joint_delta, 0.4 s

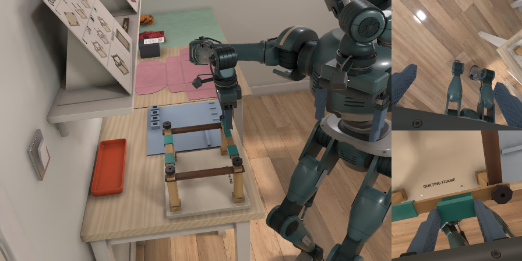R joints 89 55 -70 121 99 -107 102, 374 -215 191, 0 0 -100, -57 -82 0, 49. L joints 144 33 -119 78 -48 104 -141, 450 214 398, 0 0 -100, 0 -100 0, 110. Torso joints 333. Base. Camera 1086 547 840, -51 -66 -55, -76 65 -8

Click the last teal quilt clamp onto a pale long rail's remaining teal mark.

R507505484504499513498490 L499501500503500498501500 T502 B500500500
